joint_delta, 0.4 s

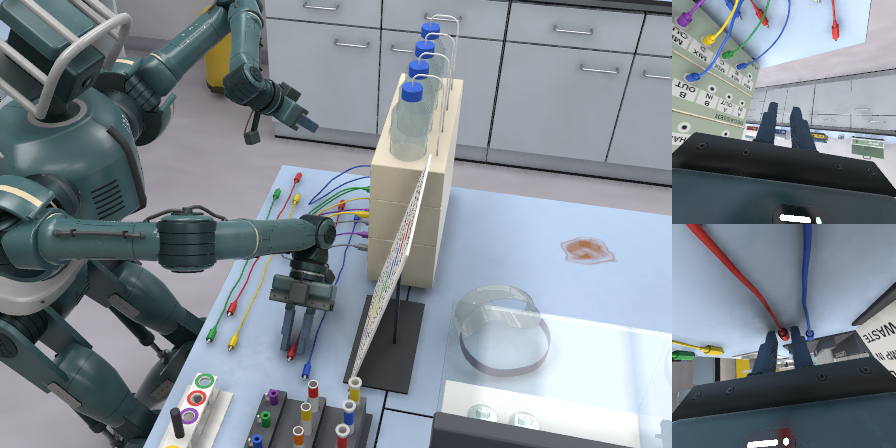R joints 101 2 -125 74 -85 102 -22, 489 -145 16, -3 -71 -71, 100 -4 0, 20. L joints 129 53 -112 133 -105 108 -59, 404 301 200, 45 56 -70, -78 62 0, 19. Torso joints 282. Base. Camera 770 -1015 1048, -17 75 -64, 97 23 0

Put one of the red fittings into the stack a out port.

R498499499498499499500496 L500499500499500500499500
